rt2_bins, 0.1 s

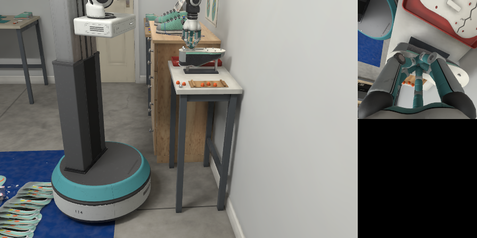R 480 276 970, 0 0 -100, 99 -16 0, 7, tips 0 -10 143, 10 -8 144, 11 7 144, -3 12 144, -12 1 143. Camera 830 -1531 1379, -20 88 -43, 97 23 3

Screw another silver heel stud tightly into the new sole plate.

0 128 128 128 127 128 87 255 128 128 128 128 128 128 128 128 128 128 128 128 128 128 128
